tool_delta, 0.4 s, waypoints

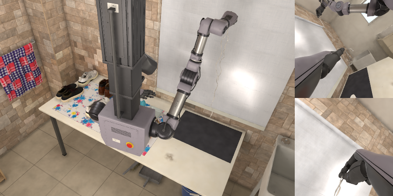R 482 553 1361, 39 67 63, 40 -74 53, 0, tips 10 48 122, 20 42 123, 5 45 63, -12 43 56, -28 40 51. L 11 1242 1440, 59 78 -21, -76 63 16, 28, tips 56 -104 74, 30 -140 101, 5 -153 102, -20 -145 97, -44 -122 86. Base. Camera 2333, 1 64 77, 100 -2 0

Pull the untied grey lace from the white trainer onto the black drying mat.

R501499501501500500500t506512495i499488494r500499501l500500500 L500502499500500500499t499500500i500497496m500500500r500500500l500500499 B505471500
